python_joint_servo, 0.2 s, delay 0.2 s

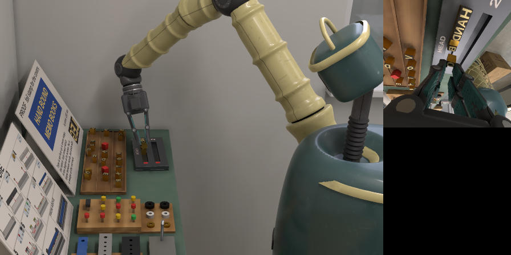R joints 145 14 -21 97 14 -75 41, 643 -434 76, -33 38 -86, -92 -32 21, 16. Torso joints 443. Base. Camera 214 1326 997, 14 -89 -43, -98 -18 5
arm.servo_j([2.531, 0.238, -0.372, 1.687, 0.244, -1.305, 0.716])
arm.gripper.move(0.016)
torso.move(0.443)
base.move(0.000, 0.000, 0.000)

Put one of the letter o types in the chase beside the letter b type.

arm.servo_j([2.525, 0.239, -0.370, 1.689, 0.244, -1.297, 0.714])
arm.gripper.move(0.000)
